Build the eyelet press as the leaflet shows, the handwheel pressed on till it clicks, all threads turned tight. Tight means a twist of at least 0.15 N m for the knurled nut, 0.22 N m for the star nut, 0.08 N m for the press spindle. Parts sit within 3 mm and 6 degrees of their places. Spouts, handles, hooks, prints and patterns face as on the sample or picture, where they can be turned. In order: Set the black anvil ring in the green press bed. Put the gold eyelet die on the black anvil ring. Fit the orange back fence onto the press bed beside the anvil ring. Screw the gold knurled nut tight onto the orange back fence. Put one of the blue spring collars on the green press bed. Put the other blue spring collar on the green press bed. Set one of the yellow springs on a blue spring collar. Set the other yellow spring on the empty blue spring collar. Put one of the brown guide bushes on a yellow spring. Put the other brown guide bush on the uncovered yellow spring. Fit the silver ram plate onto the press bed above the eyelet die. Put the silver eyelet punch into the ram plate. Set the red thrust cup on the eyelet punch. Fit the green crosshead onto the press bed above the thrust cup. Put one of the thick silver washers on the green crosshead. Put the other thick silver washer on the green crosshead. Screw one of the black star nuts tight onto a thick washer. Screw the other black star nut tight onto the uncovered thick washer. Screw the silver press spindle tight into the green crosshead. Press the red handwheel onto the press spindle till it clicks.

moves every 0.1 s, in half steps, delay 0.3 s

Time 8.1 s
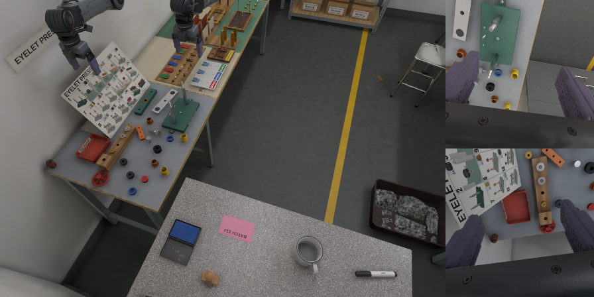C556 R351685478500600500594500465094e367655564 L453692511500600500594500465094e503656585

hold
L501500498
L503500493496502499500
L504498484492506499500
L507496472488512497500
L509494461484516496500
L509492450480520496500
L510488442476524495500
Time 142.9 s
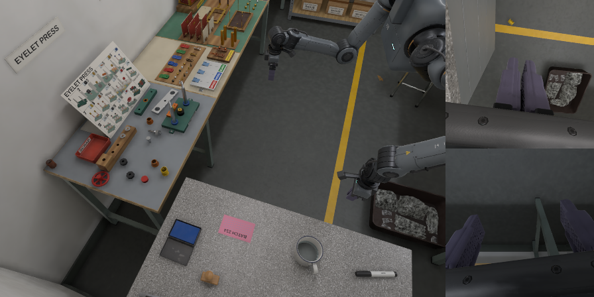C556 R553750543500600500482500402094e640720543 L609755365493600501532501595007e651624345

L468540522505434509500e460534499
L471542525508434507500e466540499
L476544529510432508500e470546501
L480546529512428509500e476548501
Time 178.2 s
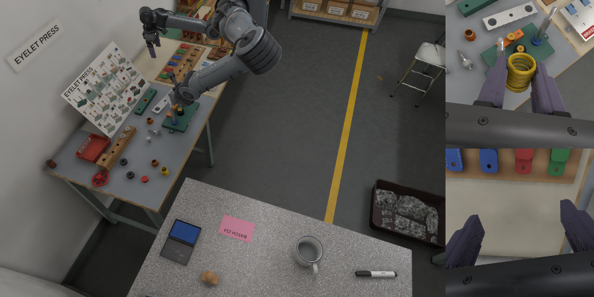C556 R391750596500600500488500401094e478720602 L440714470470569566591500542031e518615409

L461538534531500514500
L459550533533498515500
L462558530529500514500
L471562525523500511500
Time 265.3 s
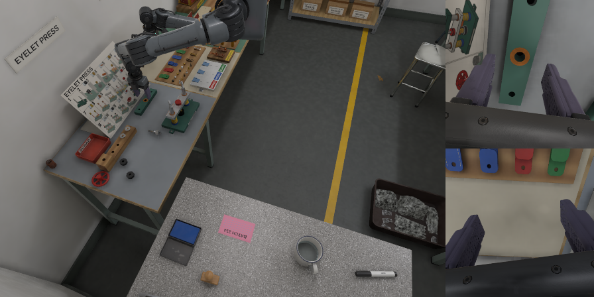C556 R391750596500600500488500401094e478720602 L379769524500600500594500467058e416660473

L500540500
L500526500
L499512502
L500504500
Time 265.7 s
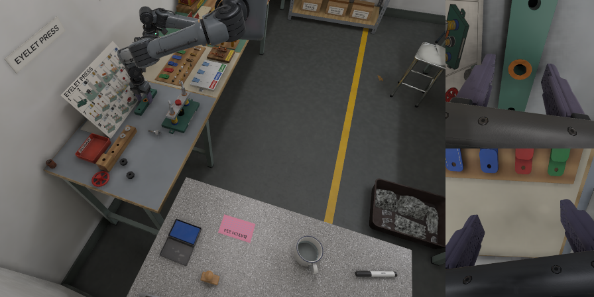C556 R391750596500600500488500401094e478720602 L380778524501600500594499466058e416665477

hold
L501500498499500502473
hold
hold
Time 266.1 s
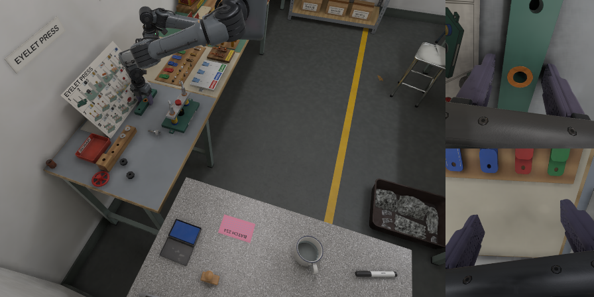C556 R391750596500600500488500401094e478720602 L380780524500600500594500466058e417666478

hold
hold
hold
L500500500
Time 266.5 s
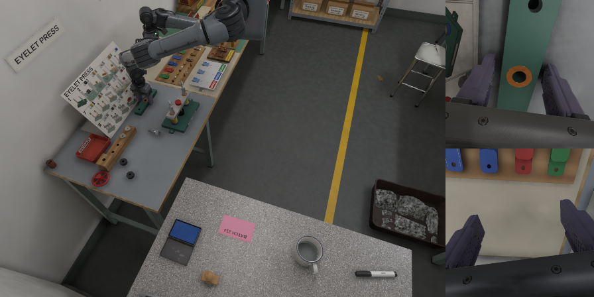C556 R391750596500600500488500401094e478720602 L380780524500600500594500466046e417666478

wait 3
L500482500
L505460498
L516436491
L533416481
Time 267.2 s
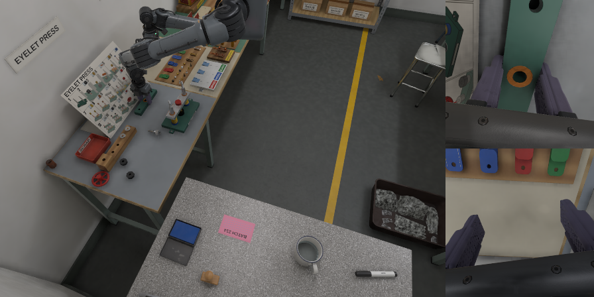C556 R391750596500600500488500401094e478720601 L380780524500600500594500466040e417666477

L550414470
L562420469501500498500
L566422468
L565420467
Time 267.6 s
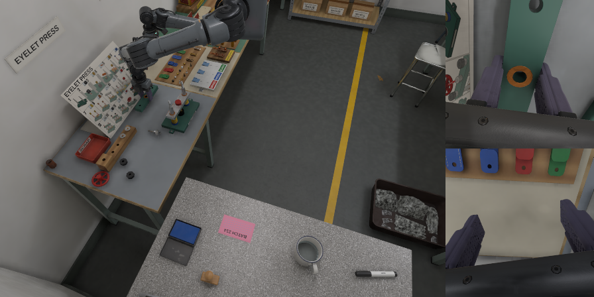C556 R391750596500600500488500401094e478720601 L386766521499600499594500466040e417656465

L563420467
L565420467
L564420469500502500500e528450446
L564420469e527432453
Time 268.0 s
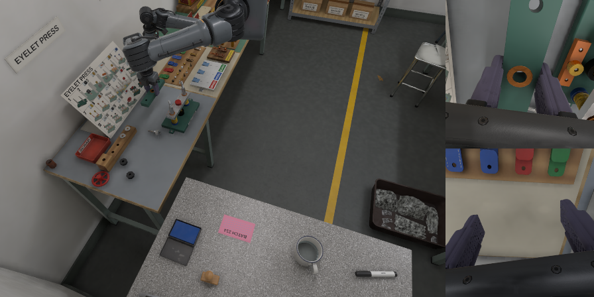C556 R391750596500600500488500401094e478720601 L401750514500600500594500466040e422647450

L562422469e530432456
L559428470e533440461
L554442472e531454471
L548462476e527474470
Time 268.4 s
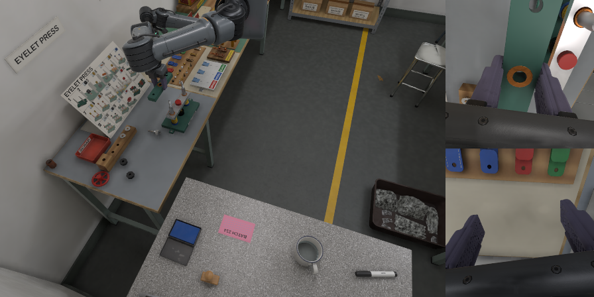C556 R391750596500600500488500401094e478719602 L415733507499600500594501465040e428635439

L542494480501500498500e520498478
L534522484e512510481
L522530489
L509524495
